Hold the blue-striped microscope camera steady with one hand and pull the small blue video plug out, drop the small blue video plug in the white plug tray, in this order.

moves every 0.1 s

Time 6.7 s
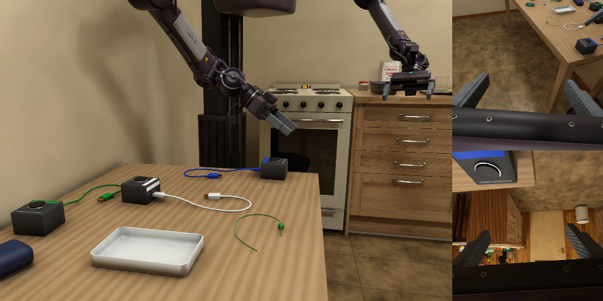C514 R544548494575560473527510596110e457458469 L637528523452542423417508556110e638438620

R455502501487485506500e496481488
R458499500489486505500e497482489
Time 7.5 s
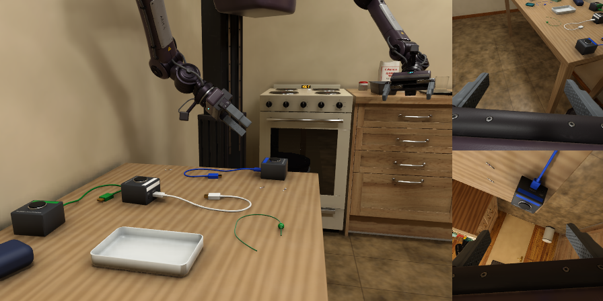C514 R514546493575564481492538592110e454445462 L637528522452542423417508556110e638438620

R489498499497498501500
R495499500499499500500
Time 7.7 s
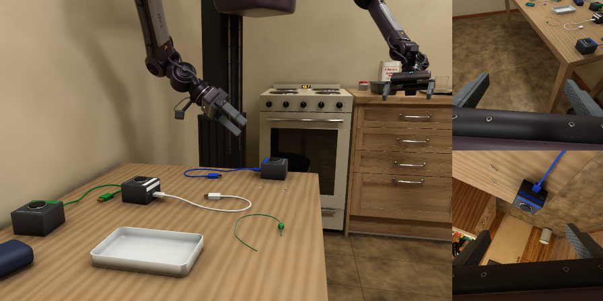C514 R511546493574564480490540591110e454444462 L637528522452542423417508556110e638438620

hold
hold
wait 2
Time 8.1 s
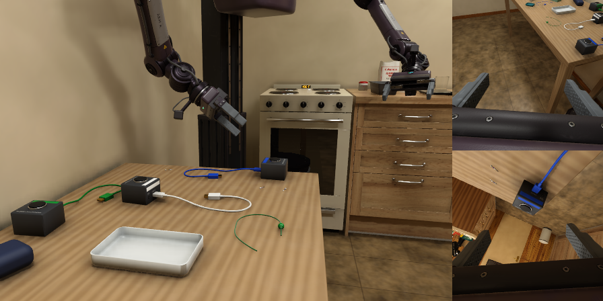C514 R511546493574564481489540591110e454444462 L637528522452542423417508556110e638438620

R499499501
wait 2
R499500501496497501500 L494501499
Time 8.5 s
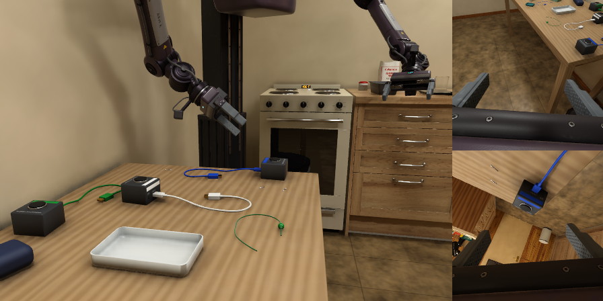C514 R511546493574564481489540591110e453444462 L637528522452542423417508556110e638438620

R499501501493494502500 L488504497501499500500
R499503502489490503500 L480507494501498499500
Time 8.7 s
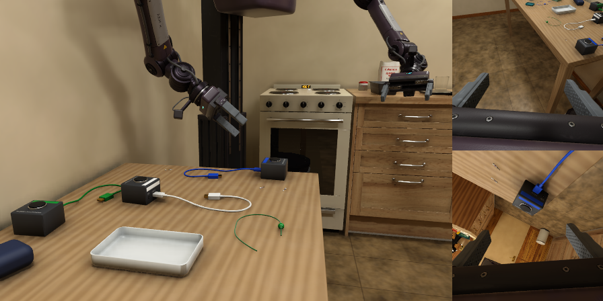C514 R511546493574564481485544588110e454444462 L635529522452542423417508555110e638438620

R499504501484486504497 L474509492502497499500
R499504501481483505500 L467512491502497499500
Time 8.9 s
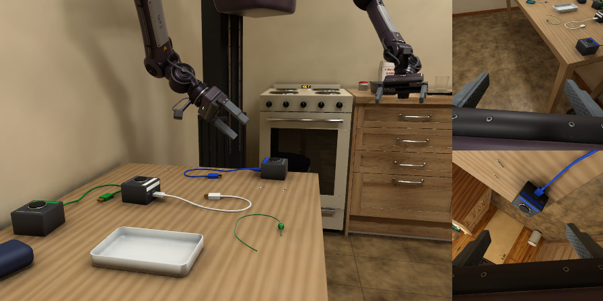C514 R511547493574564481474554580110e454444462 L629531520454544422416508554110e638439620

R499504501479482505489 L462514489502497499500
R499504501478481505500 L459514488503496500500
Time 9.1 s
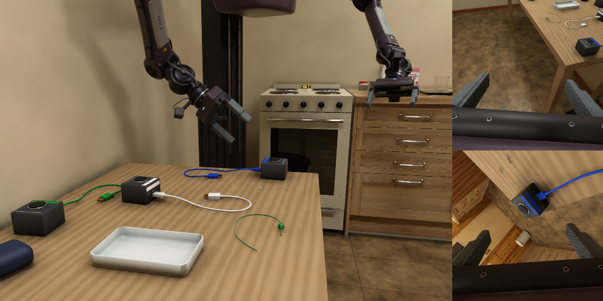C514 R511548493574564481462564567110e454445462 L621534517457545422415507552110e637441619

R499504501477480506482 L459513488503496500496
R499503501477480506500 L458513489503496499500
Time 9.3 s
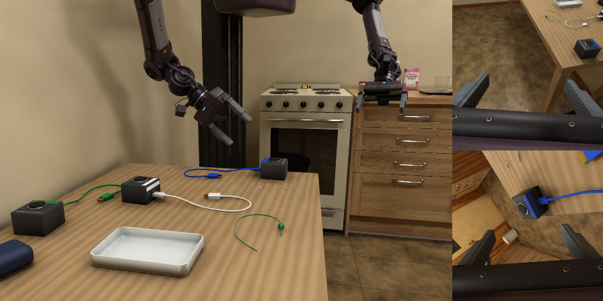C514 R510549493574564481450572548092e454446463 L612538514459547422413506549110e637444617

R499504501478481506492 L458513489502496499494
R499504501478481505500 L458513489502496499500
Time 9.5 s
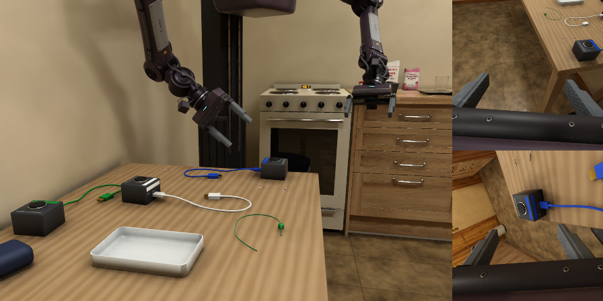C514 R510550493574565481441576527084e455447463 L603541512462549422412506547110e635448615

R499504501477480505492e506505498 L458513490503496499500
R499504501477480506500 L458511490503496499500
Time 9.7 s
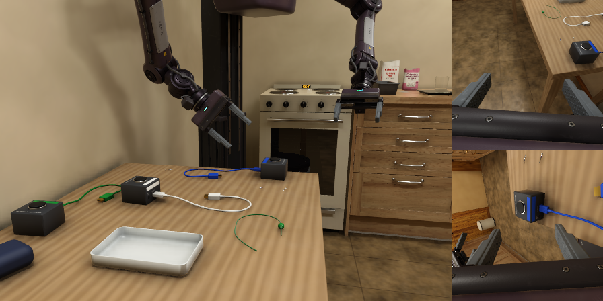C514 R510551493574564481435576504076e456448462 L593544509464551421410506544104e634452612

R500504500477481506492 L458511490503496500496
R500504501478481506500 L458511491503495500500
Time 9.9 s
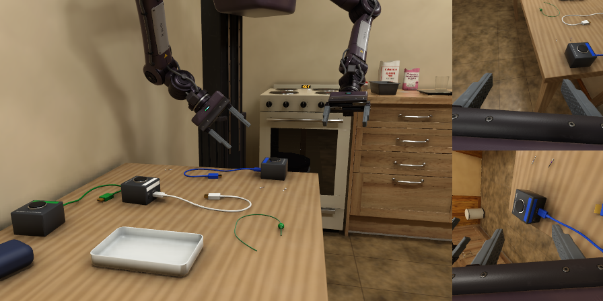C514 R510552493574565481433572481068e457449462 L584546507467553422409505542100e632456609

R500505502478481505493 L458511491503495500500e488519481
R499505502477480505500 L457510492504496500500e486520480
